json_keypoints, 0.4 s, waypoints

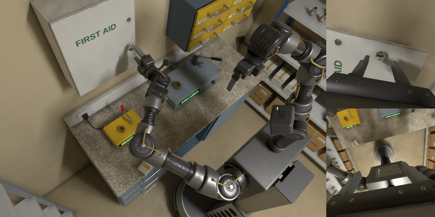R 315 21 767, 0 0 -100, 0 -100 0, 110. L 778 169 602, 100 -9 0, 0 0 -100, 61. Camera 144 634 1445, 33 -38 -87, -65 -76 9
{"right": {"points": [315.2, 21.5, 887.4, 315.2, 86.5, 767.4, 315.2, -43.5, 767.5]}, "left": {"points": [658.6, 179.9, 602.5, 777.9, 169.1, 561.5, 778.2, 169.0, 642.7]}}

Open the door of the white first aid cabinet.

{"right": {"points": [316.0, 21.0, 887.3, 315.9, 86.0, 767.3, 315.9, -44.0, 767.3]}, "left": {"points": [704.9, 176.5, 605.4, 824.3, 165.5, 566.1, 824.5, 165.4, 644.2]}}
